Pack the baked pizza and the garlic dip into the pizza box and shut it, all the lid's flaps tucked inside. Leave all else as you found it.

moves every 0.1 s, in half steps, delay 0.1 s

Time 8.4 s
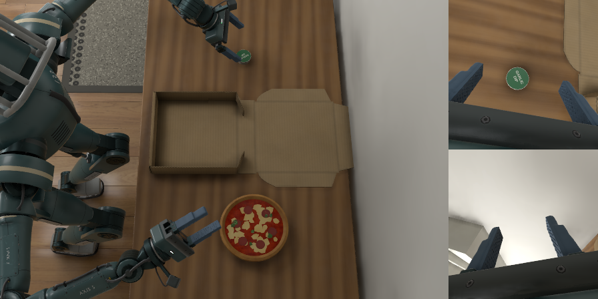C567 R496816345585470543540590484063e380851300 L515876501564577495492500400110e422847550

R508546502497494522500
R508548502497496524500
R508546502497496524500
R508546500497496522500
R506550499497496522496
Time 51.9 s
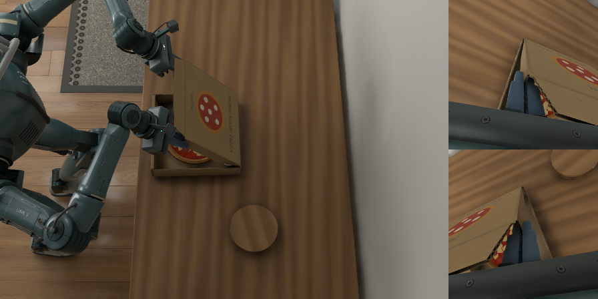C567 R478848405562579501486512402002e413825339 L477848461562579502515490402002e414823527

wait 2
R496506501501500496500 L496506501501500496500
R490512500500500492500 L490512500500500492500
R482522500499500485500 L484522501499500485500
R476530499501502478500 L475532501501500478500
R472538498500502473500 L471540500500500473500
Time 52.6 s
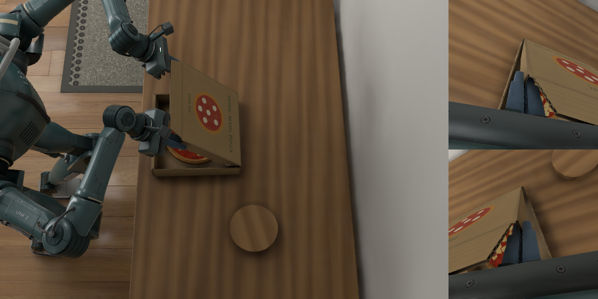C567 R476851405567574501487513402002e412827336 L475850461567574502514490402002e413825529

R472542498500502471500 L469542500500498473500
R472544498500502471500 L471544500500498471500
R474544498502500474500 L473546500500500473500
R480536500501500478500 L479538502499500477500
R486528499502500482500 L485530503499500484510
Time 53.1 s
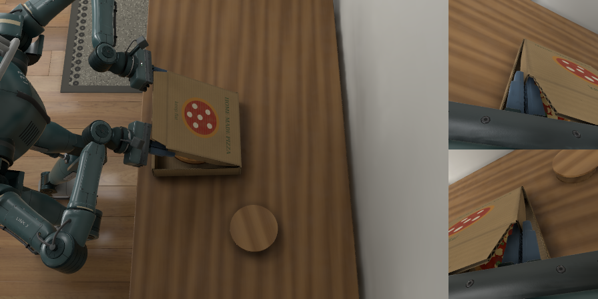C567 R469862405583556501491516402002e410834330 L468861461583555502511487401002e412831534

R492516500502500490500 L491518504500500490504
R496506499501502494500 L493508505499500496516
L487500503
L480494506498500500520e492490507
L471486510496500501500
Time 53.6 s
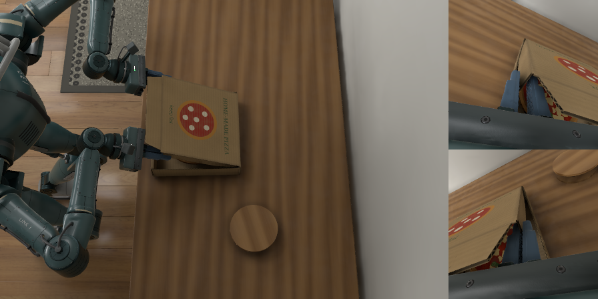C567 R466867405589546501492517402002e410838329 L464866462589545502509486401017e412835535

R500500500 L462482514492504507505
R500500500500500498500 L463486527483508515500
L469492540473514521505
L479498542461520528500
L488500534454524533500
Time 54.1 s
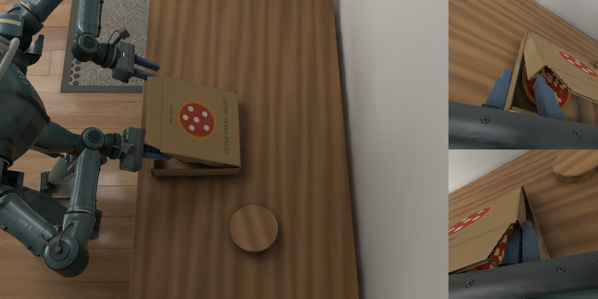C567 R466867405589546501493517402002e410838329 L455863468584553490505474404036e401835548

L495496515449526536500
L496492499447526536500
L498490489447526536500
L499488487449526538500
L498486489449526538500
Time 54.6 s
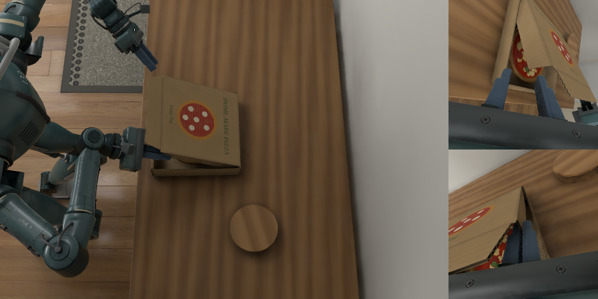C567 R466867405589546501493517402002e410838329 L453862472557561445500433426036e380844562

L496486489447526536500
L496484489447526536500
L496482491449526536500
L496480491449526536500
L496480489447526536500e532526484
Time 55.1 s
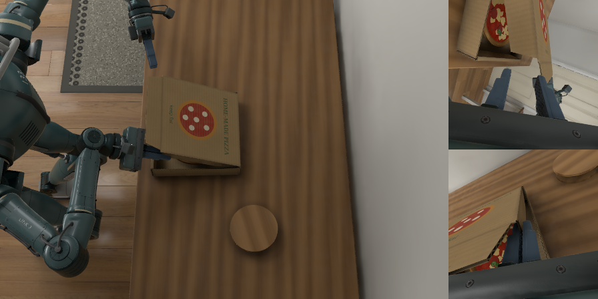C567 R466867405589546501493517402002e410838329 L453858469521538410515408464036e381851562

Re500494500 L495482487452524533500e532530484
L495482487459520530500e529534482
L494490489469516522500e519528486
L496494491479510514500
hold
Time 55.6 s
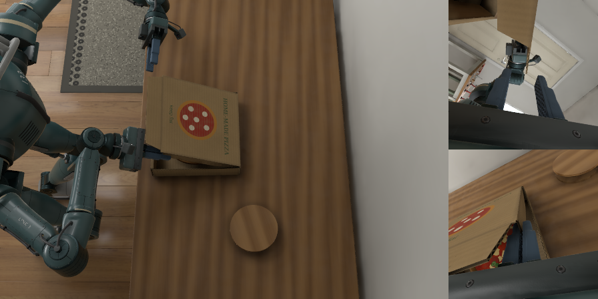C567 R466867405589546501493517402002e410837329 L452854466495500400538408498036e389859558

hold
L500500500500500500500
hold
L500500498
L502500492500500502500
L501500486501502504500
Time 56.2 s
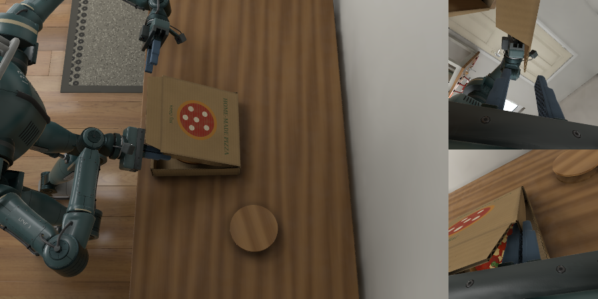C567 R466867405589546501493517402002e410837329 L452853465493496400541409501036e390861557

L500498473500502508500
L502496464500500510493
L502498462500502510500
L501498465500502510487
L501498476500500508500
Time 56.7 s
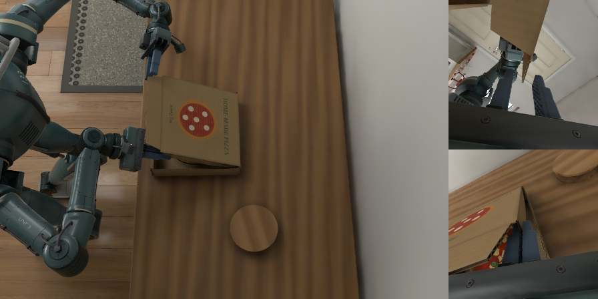C567 R466867405589546501493517402002e410837329 L452853458492495400547412501029e394861554

L501498486501500504487
R500500498
R501500496502500498512 L500500500500500500491
R495498495
R489496496500500500520
